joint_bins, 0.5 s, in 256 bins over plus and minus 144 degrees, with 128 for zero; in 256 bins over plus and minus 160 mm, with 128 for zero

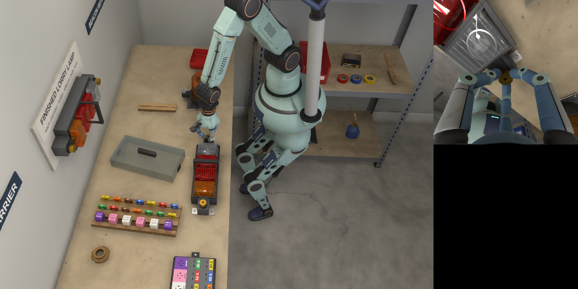R joints -25 22 127 -9 23 118, 327 163 67, 1 0 -100, 10 -99 0, 19, tips 0 -17 146, 15 7 145, -15 11 146. Torso joints 271. Base. Camera 539 1276 1323, -14 -64 -76, -98 22 0

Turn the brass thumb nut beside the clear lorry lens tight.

128 128 128 128 128 128 90 127 96 136 163 145 142 96 151 142 128 128 128 128
